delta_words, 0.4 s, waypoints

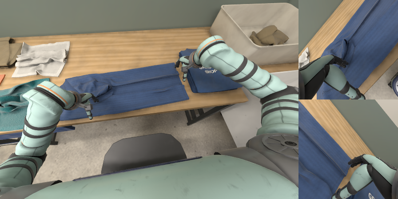R 171 399 341, 2 100 -9, -25 9 97, 81, tips 12 -9 103, 18 88 104, 3 89 106. L -243 441 157, 5 96 -29, 10 -29 -95, 81, tips 13 9 104, 18 -88 105, 4 -89 105. Base. Head -9 54. Camera 1291, 3 91 42, 100 -3 0

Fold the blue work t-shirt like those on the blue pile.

R right 2 down 2 away 2 cw 1t500500500i500500500m500500500 L right 2 away 2 tipaway 0 close 1t500500501i500499500m499500499 B520486499 E500500
